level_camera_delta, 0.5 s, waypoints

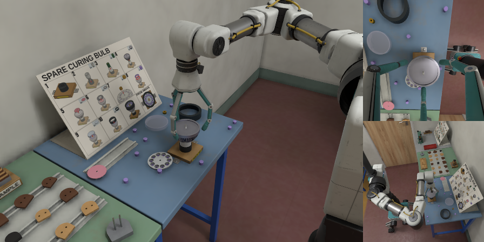R 15 540 740, 0 100 0, 49 0 -87, 100, tips 0 -56 200, 49 28 199, -49 28 199. Base. Camera 644, 0 57 82, 100 0 0

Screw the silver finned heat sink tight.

R500500500500368500475t500508500i493496500m506496500 B500500500
